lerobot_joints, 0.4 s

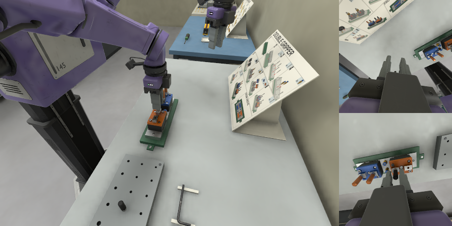R joints 122 14 58 106 -43 -73 95, 422 -2 116, 1 0 -100, 3 -100 0, 23. L joints 141 22 27 77 -8 -89 4, 580 246 252, 0 0 -100, -67 -75 0, 26. Torso joints 772. Base. Camera 580 -408 471, -20 71 -68, 96 27 0
{"right_j1.pos": 122.4, "right_j2.pos": 13.6, "right_j3.pos": 58.3, "right_j4.pos": 105.6, "right_j5.pos": -42.6, "right_j6.pos": -73.3, "right_j7.pos": 94.8, "right_grip.pos": 24, "left_j1.pos": 140.9, "left_j2.pos": 21.8, "left_j3.pos": 26.7, "left_j4.pos": 76.9, "left_j5.pos": -7.7, "left_j6.pos": -89.0, "left_j7.pos": 3.9, "left_grip.pos": 28, "t1.pos": 772.1, "forward.pos": 0.0, "left.pos": 0.0, "turn_left.pos": 0.0}

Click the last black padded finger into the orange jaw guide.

{"right_j1.pos": 127.7, "right_j2.pos": 23.2, "right_j3.pos": 59.4, "right_j4.pos": 110.0, "right_j5.pos": -37.3, "right_j6.pos": -80.7, "right_j7.pos": 92.0, "right_grip.pos": 26, "left_j1.pos": 140.9, "left_j2.pos": 21.6, "left_j3.pos": 26.8, "left_j4.pos": 76.8, "left_j5.pos": -7.6, "left_j6.pos": -89.1, "left_j7.pos": 4.0, "left_grip.pos": 28, "t1.pos": 771.8, "forward.pos": 0.0, "left.pos": -0.1, "turn_left.pos": 0.0}
